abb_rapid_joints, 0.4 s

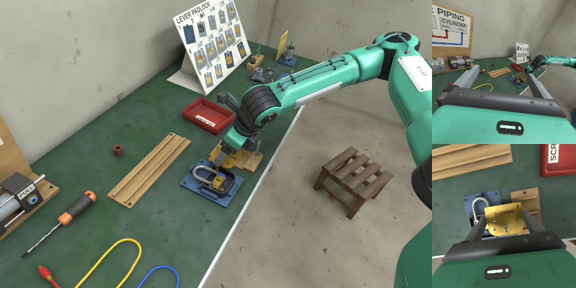R joints 99 89 -113 126 65 -68 -121, 465 -469 76, 32 -10 -94, -29 -96 0, 83. L joints 26 16 -7 133 -109 70 -6, 507 68 316, 42 -90 -7, -89 -43 15, 110. Torso joints 591. Base. Camera 410 115 675, 10 -71 -70, -98 -21 7
T_ROB_R: MoveAbsJ [99.1,89.4,-112.6,125.8,64.6,-68.0,-120.7], vmax, fine, tool0;
T_ROB_R: g_MoveTo 83.3;
T_ROB_L: MoveAbsJ [25.8,15.9,-7.2,132.7,-109.0,69.6,-5.9], vmax, fine, tool0;
T_ROB_L: g_MoveTo 110.0;
Set_torso [591.4];
Set_base [0.0,0.0,0.0];

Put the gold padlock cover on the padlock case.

T_ROB_R: MoveAbsJ [96.5,81.6,-113.9,129.7,59.9,-68.8,-108.3], vmax, fine, tool0;
T_ROB_R: g_MoveTo 73.3;
T_ROB_L: MoveAbsJ [25.4,15.9,-7.3,132.8,-109.0,69.4,-6.1], vmax, fine, tool0;
Set_torso [593.6];
